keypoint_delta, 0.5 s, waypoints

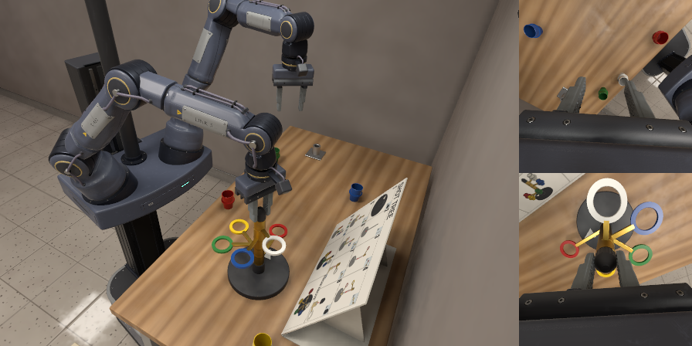R 15 578 590, 1 100 0, -81 1 -59, 29. L 101 458 920, 0 100 0, -100 0 -7, 54. Base. Camera 816, 1 61 79, 100 -2 0

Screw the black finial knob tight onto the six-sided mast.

R500500500497500454501499547 L500500500 B500500500
